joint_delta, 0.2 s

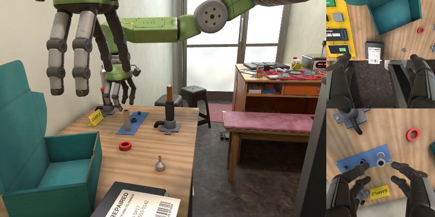R joints -13 18 32 41 144 111 82, 580 -86 105, 0 0 -100, 26 97 0, 47, tips 18 -32 146, 18 32 147, -18 32 146, -18 -32 147. L joints 17 -31 95 54 75 -165 148, 434 304 303, 0 0 -100, 0 -100 0, 126, tips 18 74 147, 18 -74 147, -18 -74 147, -18 74 147. Torso joints 842. Base. Camera 251 620 374, 23 -91 -36, -97 -23 -3

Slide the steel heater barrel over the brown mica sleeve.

R500516466490520460520482t500511500i500488500m500489500r500511500 L500501499499500500500500 B500500500
